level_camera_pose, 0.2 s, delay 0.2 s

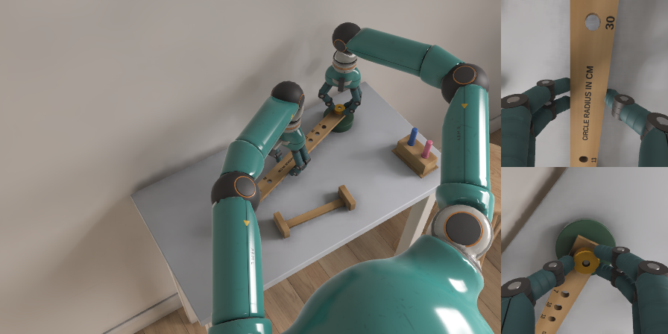R 190 1077 999, 0 100 0, 98 0 -21, 21, tips 0 -19 145, 12 18 146, -12 19 146. L 45 1098 825, 1 100 -4, -75 4 66, 32, tips 0 29 145, 12 -21 146, -12 -21 146. Base. Camera 1138, -4 80 60, 100 5 0
R547769500500600500598500479021t500500500i500500500m500500500 L511774456501600496425504566032t500500500i500500500m500500500 B500500500

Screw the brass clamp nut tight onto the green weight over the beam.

R547769500500600500592500461005t500510496i500493498m500492497 L511775456501600496425504566017t500482495i500516494m500514496
